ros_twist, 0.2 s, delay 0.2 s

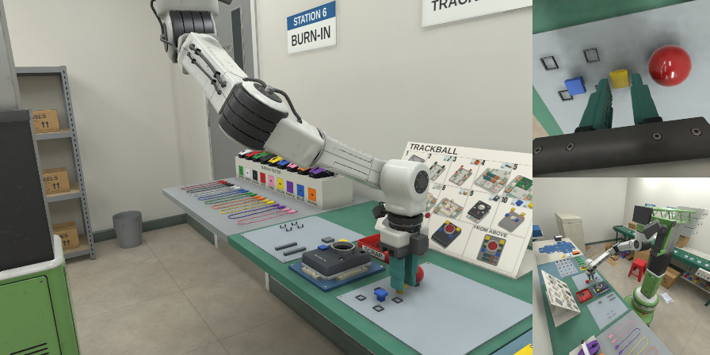R 621 -394 31, 0 0 -100, 100 2 0, 27. Base. Camera 15 -918 440, 47 86 -22, 87 -49 -5

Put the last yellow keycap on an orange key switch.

twist: {linear: {x: 0.000, y: -0.003, z: -0.005}, angular: {x: 0.00, y: 0.00, z: 0.00}}
gripper: {position: 0.010}
cmd_vel: {linear: {x: 0.000, y: 0.000}, angular: {z: 0.00}}
